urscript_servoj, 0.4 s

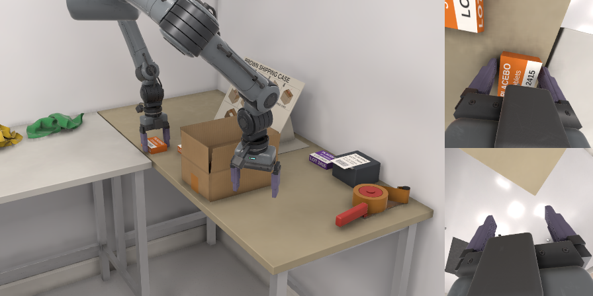R joints 72 55 -117 99 -43 -11 57, 395 -306 223, 4 13 -99, 95 -32 0, 94. L joints -34 50 -32 80 -15 -17 3, 59 419 19, 5 -8 -99, -85 -52 0, 80. Torso joints 776. Base. Camera 305 -1720 972, 0 91 -41, 100 0 1
servoj([1.2644, 0.9662, -2.0503, 1.7232, -0.7420, -0.1970, 1.0012]) # right
rq_move(0) # right
servoj([-0.5964, 0.8721, -0.5596, 1.3959, -0.2537, -0.2927, 0.0505]) # left
rq_move(38) # left
set_torso([0.776])
set_base([0.000, 0.000, 0.0000])

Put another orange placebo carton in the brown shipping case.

servoj([-0.5974, 0.8722, -0.5597, 1.3979, -0.2530, -0.2943, 0.0509]) # left
rq_move(57) # left
set_base([0.000, 0.000, -0.0002])
